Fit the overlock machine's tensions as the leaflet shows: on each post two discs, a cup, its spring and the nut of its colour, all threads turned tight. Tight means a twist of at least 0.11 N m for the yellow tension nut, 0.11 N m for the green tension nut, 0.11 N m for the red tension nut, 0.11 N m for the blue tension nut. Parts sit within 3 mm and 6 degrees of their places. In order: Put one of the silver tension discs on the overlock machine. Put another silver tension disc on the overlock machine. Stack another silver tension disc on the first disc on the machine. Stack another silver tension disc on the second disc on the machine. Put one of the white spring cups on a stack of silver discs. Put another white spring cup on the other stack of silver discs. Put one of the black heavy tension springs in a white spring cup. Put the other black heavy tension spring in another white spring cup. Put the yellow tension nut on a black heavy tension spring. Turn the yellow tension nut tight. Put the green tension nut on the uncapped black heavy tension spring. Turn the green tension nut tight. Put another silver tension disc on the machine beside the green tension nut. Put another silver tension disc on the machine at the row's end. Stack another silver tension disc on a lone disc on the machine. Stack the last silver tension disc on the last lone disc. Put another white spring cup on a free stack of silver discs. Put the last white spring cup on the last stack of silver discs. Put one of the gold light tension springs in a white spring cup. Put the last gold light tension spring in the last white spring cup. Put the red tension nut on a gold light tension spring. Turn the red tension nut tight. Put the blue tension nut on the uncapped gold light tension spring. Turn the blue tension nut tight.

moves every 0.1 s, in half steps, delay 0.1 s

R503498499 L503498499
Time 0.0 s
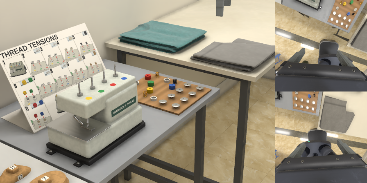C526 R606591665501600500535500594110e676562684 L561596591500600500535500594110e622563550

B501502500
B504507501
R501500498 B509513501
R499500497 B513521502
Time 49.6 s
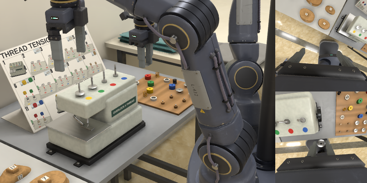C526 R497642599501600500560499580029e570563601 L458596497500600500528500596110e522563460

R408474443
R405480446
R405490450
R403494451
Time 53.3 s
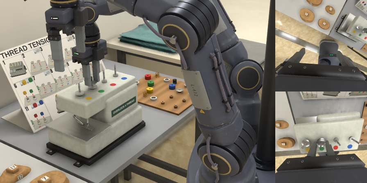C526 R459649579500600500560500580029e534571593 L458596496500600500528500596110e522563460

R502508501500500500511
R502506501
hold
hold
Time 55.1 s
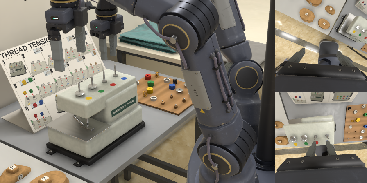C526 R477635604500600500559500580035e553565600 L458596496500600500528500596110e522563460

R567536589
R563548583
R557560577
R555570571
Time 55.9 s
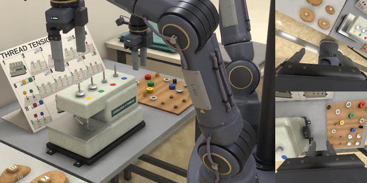C526 R499664634500600499559500580035e562566607 L458596497500600500528500596110e522563460

R547584558
R545588557
R535582545502500501500
R526578533
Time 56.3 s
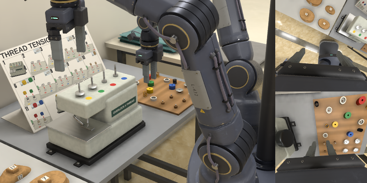C526 R507680644500600500560500580035e557570613 L458595497500600500528500596110e522563460

R515556516
R505532504
R503516499
R500508500
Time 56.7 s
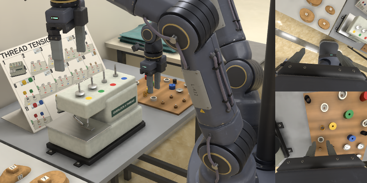C526 R509689646500600500559500580035e553573616 L458596497500600500528500596110e522563460

hold
hold
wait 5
R501498496
hold
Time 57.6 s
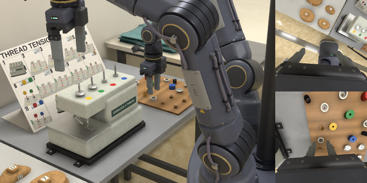C526 R508689646500600500559500580035e553573616 L458596497500600500528500596110e522563460

hold
hold
R501506498
R501514498
R501526498
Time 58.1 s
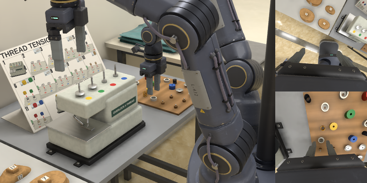C526 R508692646500600500559500580035e552574617 L458596497500600500528500596110e522563460

R501532498
R501528498
R501520498
hold
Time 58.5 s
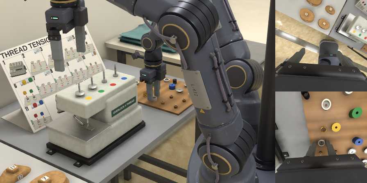C526 R508697646500600500559500580035e549576619 L458596497500600500528500596110e522563460

R503502499
hold
R502498501500500500481
hold
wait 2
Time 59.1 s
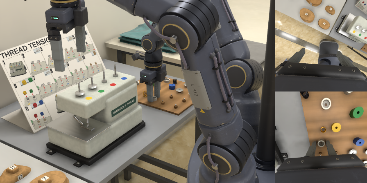C526 R508697646500600500559500580031e548577619 L458596497500600500528500596110e522563460

hold
hold
hold
hold
R501486498500500500490
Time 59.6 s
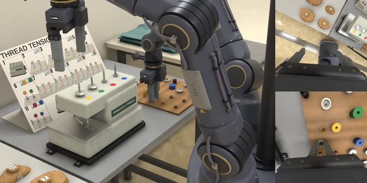C526 R508697646500600500559500580024e548577619 L458596497500600500528500596110e522563460

R501470498
R496444492
R491422484
R480406469
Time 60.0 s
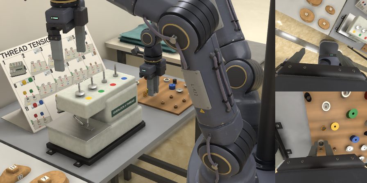C526 R507684644500600500560500580023e554572615 L458595497500600500528500596110e522563460

R469402457
R464402448
R463404446
R463404446
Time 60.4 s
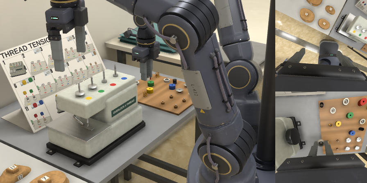C526 R499664633500600500559500580023e561567607 L458596497500600500528500596110e522563460

R463404446
R460406442
R458412440
R452418433
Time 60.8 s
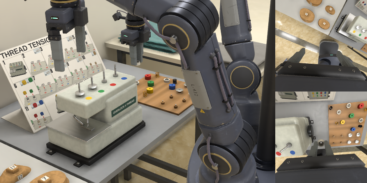C526 R490644621500600500560500580023e564565604 L458596497500600500528500596110e522563460

R450428428
R443440419
R438452415
R435468410
